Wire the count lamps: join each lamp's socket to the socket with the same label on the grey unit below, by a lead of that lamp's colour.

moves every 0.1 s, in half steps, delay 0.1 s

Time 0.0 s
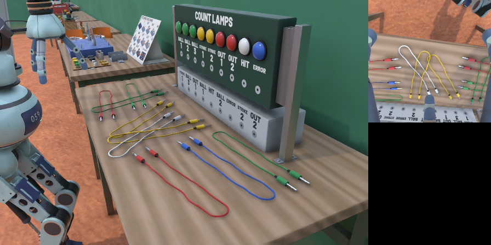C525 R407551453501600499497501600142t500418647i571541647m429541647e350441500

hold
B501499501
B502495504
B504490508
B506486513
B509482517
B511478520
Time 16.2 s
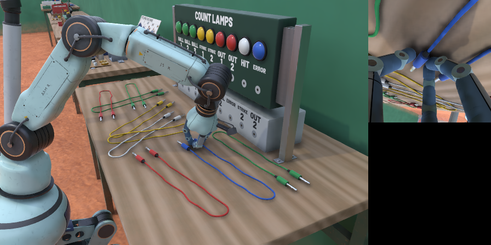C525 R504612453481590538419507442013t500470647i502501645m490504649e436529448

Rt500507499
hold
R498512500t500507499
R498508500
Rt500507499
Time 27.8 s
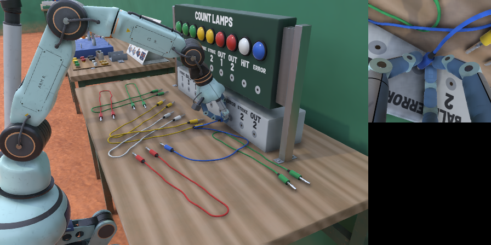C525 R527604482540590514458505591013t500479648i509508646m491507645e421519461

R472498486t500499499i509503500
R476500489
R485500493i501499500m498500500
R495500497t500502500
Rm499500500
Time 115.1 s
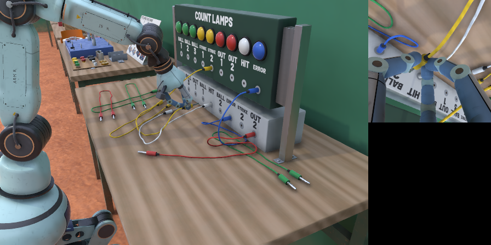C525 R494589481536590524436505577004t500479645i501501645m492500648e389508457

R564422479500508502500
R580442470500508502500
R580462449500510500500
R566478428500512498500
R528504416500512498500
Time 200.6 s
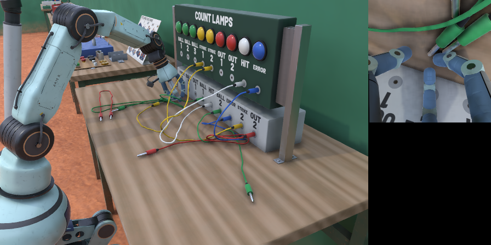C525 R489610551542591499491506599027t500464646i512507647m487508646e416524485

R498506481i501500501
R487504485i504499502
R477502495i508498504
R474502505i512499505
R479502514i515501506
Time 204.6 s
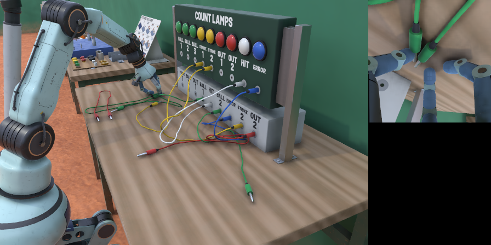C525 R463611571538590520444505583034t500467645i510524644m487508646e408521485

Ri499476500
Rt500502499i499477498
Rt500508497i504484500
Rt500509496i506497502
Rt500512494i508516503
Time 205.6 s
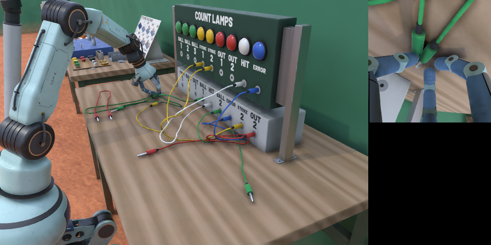C525 R463611571538590520444505583022t500475640i509515644m487508646e408521485

Rt500485507i509492506
Rt500483506i500477503
Rt500491503i499476502
Rt500503499i499476500
R500502500498498500500t500509497i502478498
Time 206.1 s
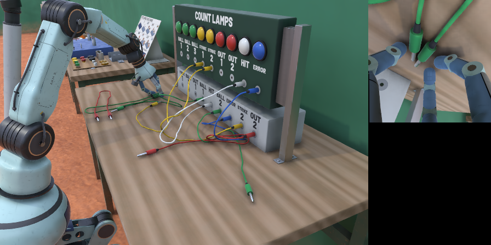C525 R463611571538590520444505583032t500455650i509506646m487508646e408521485

R496490499498496500500i506488500
R493480496500496500500t500506497i508503502
R485476493t500509496i505519501
R478476489500498500500t500503498i501519501
R466482485t500499500i498511500
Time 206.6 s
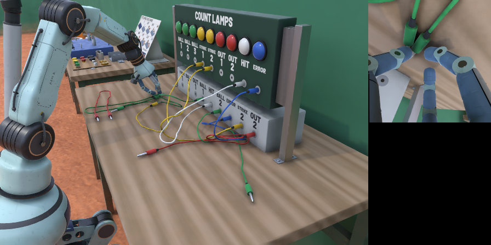C525 R461608570537590521442505581027t500466646i515496647m487508646e407519483

R457492479t500497502
R456502476i498500500
R460510477t500499501
R473520484
R486522491
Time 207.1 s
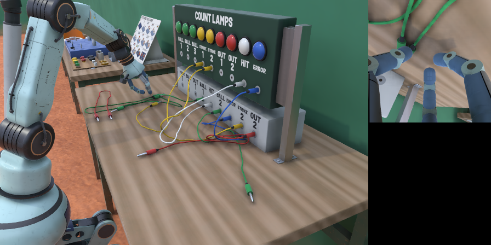C525 R451606565537590521442505581027t500465646i512507647m487508646e403515476

R498520500
R509514506
R518506512
R523502517
R526502520
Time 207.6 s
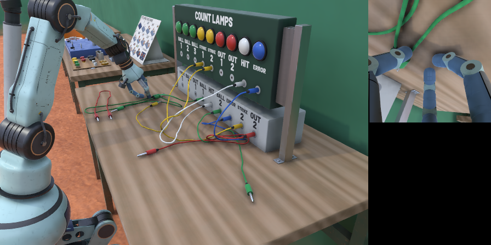C525 R451610565537591521442505581026t500465647i511507646m487508646e404516478

R525500519
R516500520500498500500i502501501
R505502524500494500500i502501502
R496502528500490500500i503501502
R486502530502488500500
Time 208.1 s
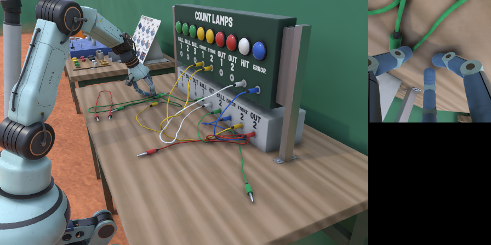C525 R456611571536591521440506580026t500465647i511506646m487508646e406519483

R481502531502486500500i505504503
R479502530500486500500i505506503
R482502527500488500500i506507503
R485500521500492500500i506508503
R496496509500496500500i507508502
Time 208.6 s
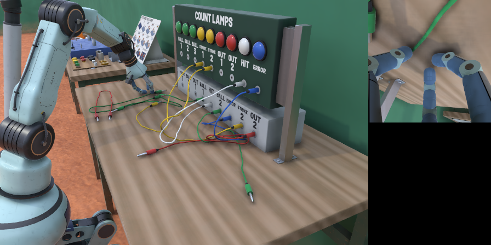C525 R451610579534591525431505572026t500465647i511506647m487508646e406520487

R505488497
R511474488502502500500i505503501
R512466480502504500500i499497499
R518476465500502500500i496494498
R522488454i495495498
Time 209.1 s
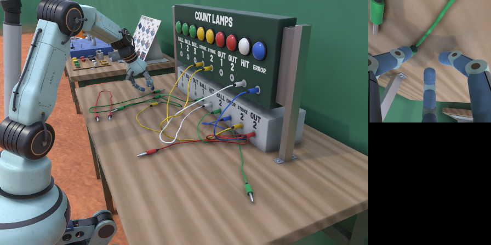C525 R452605578533591526431505572032t500465647i517512648m487508646e405519484

R523496448
R524498446500498500500
R523502448i499499500
R520506453500498500500i499499500
R512506472
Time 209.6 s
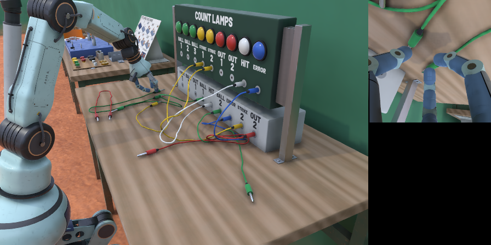C525 R459604564533590527430505571027t500465647i513508647m487508646e404515474

hold
hold
hold
R503516505498506500500t500505500i496497500m504498500
R506534509498512500500
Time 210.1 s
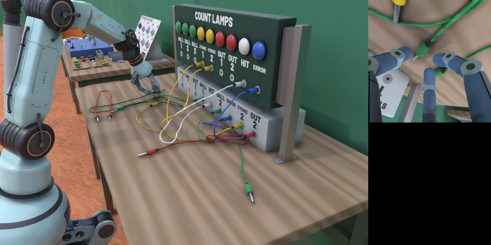C525 R460605560533590527430505571027t500465647i512507647m487508646e404514472

R507538508500510500500t500505500i495497500m504498500
R502530502t500505500i495497500m504498500
R500516500t500505500i495498500m504498500
Rt500505500i499499501m504497500
Rt500505500m506497499
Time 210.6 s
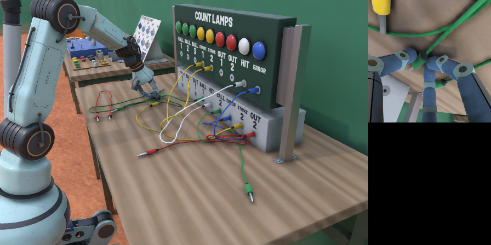C525 R461612561535590524434505575012t500472647i503502645m490505647e406516476

R500508500t500505500
Rt500507497i493496496m512494493
Rt500523489i476486479m529484476
Rt500535478i464479458m541477455
Rt500538475i461478451m543477448
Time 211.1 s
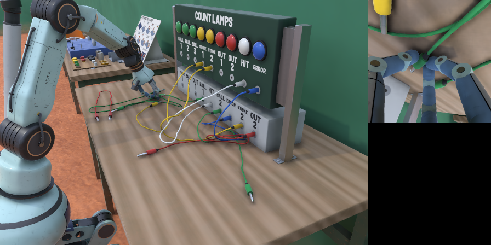C525 R461612561535590524434506575007t500476646i502500645m492502647e406516476

R498504500
R491488496t500536476m542480450
R483470492i462479453
R472442488t500531481i465481461m539481458
R463422482t500526486i470483470m535484467
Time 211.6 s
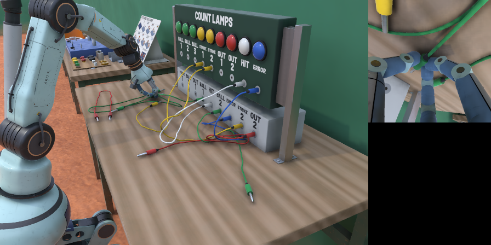C525 R459609561535591524434505575004t500478645i501500644m493500646e405515474

R460408477500502500500t500525486i470483471m535484468
R468406475500506500500t500529483i467481465m538482462
R499418467500512502500t500532480i464480459m540481456
R529436459500520502500t500535476i462479452m543479449
R548472457498524500500
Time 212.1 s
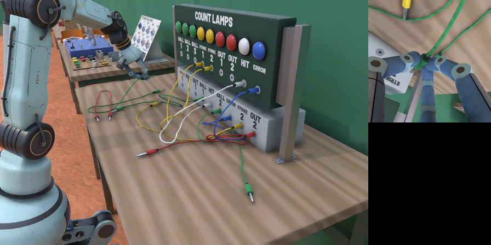C525 R452586554536590523438505578005t500478645i502500644m493500646e398510461

R555506462498524500500t500533478i463479456m541480453
R557546483500516500500t500530483i466481463m539482460
R552578505500508500500t500525487i470483471m535484468
R544582515t500527485i469482468m536483465
R536570516t500530482i466480462m539481459
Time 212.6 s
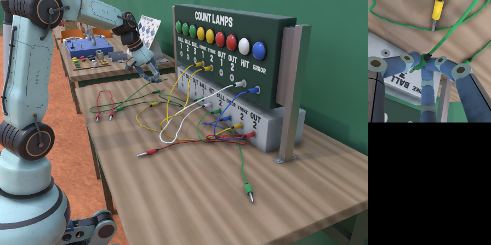C525 R466591547538591516452505587004t500478645i501501644m492500646e400512465

R524552511t500534478i463479455m542480452
R515534507t500535476i462478452m543479449
R507516504t500533479i464479456m541480453
Rt500528484i468481466m537482463
Rt500525487i470483471m535484468
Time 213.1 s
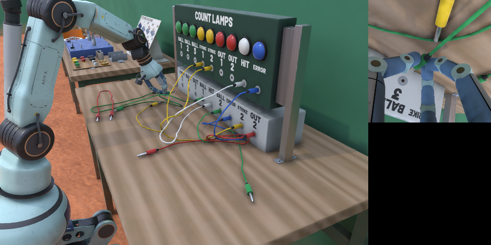C525 R473604550539591516452505588004t500478644i501501644m493500646e405515472

hold
R502500502
R514498509i470483470
R529496518
R540496525500502502500
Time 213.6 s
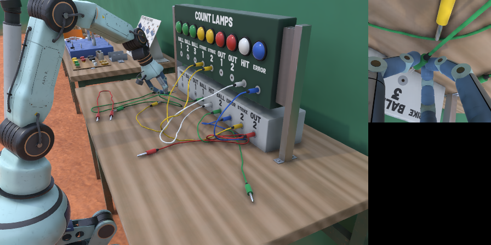C525 R474604551539591516452505588005t500478645i501501644m492500646e406515473

R544498526
R540498523
R531500517498500500500
R526504514
R522506513
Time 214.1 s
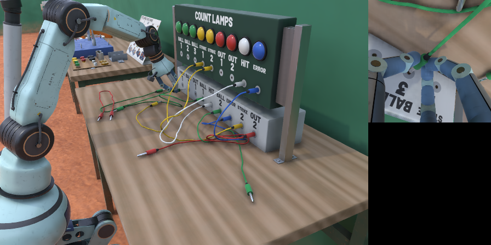C525 R484603557538591515453505588005t500478645i501501644m492500646e412520480

R517502508
R511500504
R507498504
hold
hold
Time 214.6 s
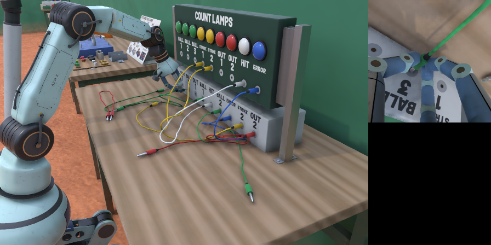C525 R488604559538591515453506588005t500478645i501501644m492500646e415523483

hold
R507500504
R513500505
R515500505
R513500507t500529483i467481464m538482462
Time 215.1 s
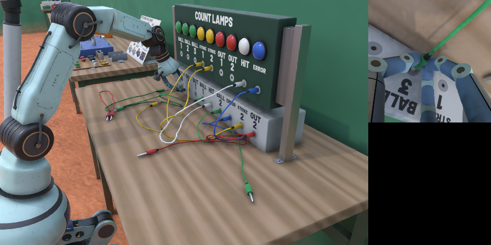C525 R489604559538591514453506588005t500478645i502501644m493500646e415523484

R511500506t500532480i464480458m540481456
Rt500535476i462478452m543479449
hold
Rt500535477
hold
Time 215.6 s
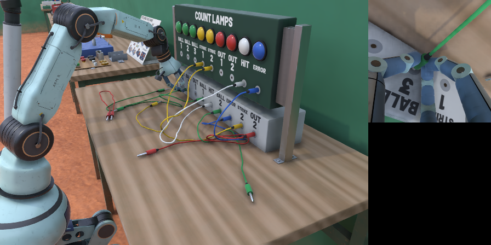C525 R491604560538591514453506588004t500479644i501501644m493500646e416524485

R508498502
R509498504
R509498504
hold
hold
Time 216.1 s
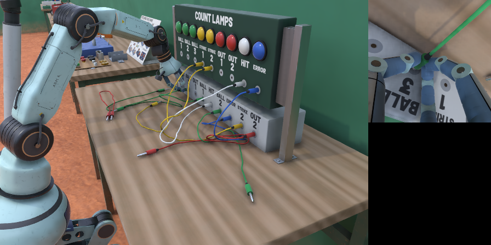C525 R491604560538591514453506588004t500479644i502501644m493500646e416524485

R504500501t500519491i476486480m526487479
R502500500t500499500i499500500m501500500
R502498498t500498500i502501500m499501500
R501500496t500496500i503502500m497502500
R492500490t500493501i511505500m491506499
